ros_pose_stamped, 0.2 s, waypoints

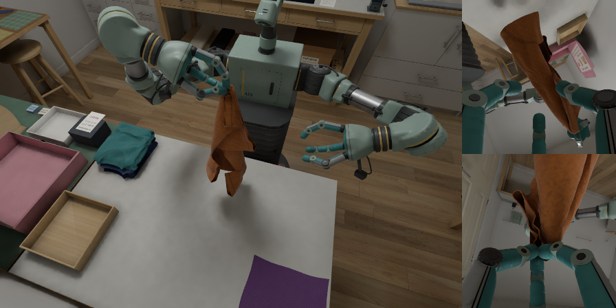R 494 -22 516, -7 90 -42, -97 4 24, 0, tips 0 -10 143, 7 3 143, -7 1 142. L 481 205 356, 6 -89 -46, 100 7 -1, 51, tips 0 33 147, 29 -17 146, -29 -17 146. Base. Camera 911 119 863, -56 -17 -81, -28 96 0
right_pose: {position: {x: 0.4939, y: -0.0222, z: 0.5161}, orientation: {x: -0.538, y: 0.650, z: 0.438, w: 0.311}}
right_gripper: {position: 0.0004}
right_thumb: {thumb_x: 0.0000, thumb_y: -0.0096, thumb_z: 0.1429}
right_index: {index_x: 0.0069, index_y: 0.0034, index_z: 0.1429}
right_middle: {middle_x: -0.0071, middle_y: 0.0012, middle_z: 0.1423}
left_pose: {position: {x: 0.4805, y: 0.2055, z: 0.3563}, orientation: {x: 0.582, y: 0.624, z: -0.358, w: 0.379}}
left_gripper: {position: 0.0511}
left_thumb: {thumb_x: 0.0000, thumb_y: 0.0333, thumb_z: 0.1467}
left_index: {index_x: 0.0290, index_y: -0.0170, index_z: 0.1464}
left_middle: {middle_x: -0.0294, middle_y: -0.0167, middle_z: 0.1465}
base: {forward: 0.0000, left: 0.0000, turn_left: 0.000}

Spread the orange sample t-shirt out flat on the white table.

right_pose: {position: {x: 0.4883, y: -0.0285, z: 0.5149}, orientation: {x: -0.564, y: 0.627, z: 0.451, w: 0.292}}
right_gripper: {position: 0.0235}
right_thumb: {thumb_x: 0.0000, thumb_y: 0.0115, thumb_z: 0.1286}
right_index: {index_x: -0.0211, index_y: -0.0125, index_z: 0.1186}
right_middle: {middle_x: 0.0203, middle_y: -0.0118, middle_z: 0.1193}
left_pose: {position: {x: 0.4819, y: 0.1910, z: 0.3665}, orientation: {x: 0.588, y: 0.594, z: -0.386, w: 0.390}}
left_gripper: {position: 0.0510}
left_thumb: {thumb_x: 0.0000, thumb_y: 0.0337, thumb_z: 0.1467}
left_index: {index_x: 0.0292, index_y: -0.0174, index_z: 0.1465}
left_middle: {middle_x: -0.0296, middle_y: -0.0170, middle_z: 0.1466}
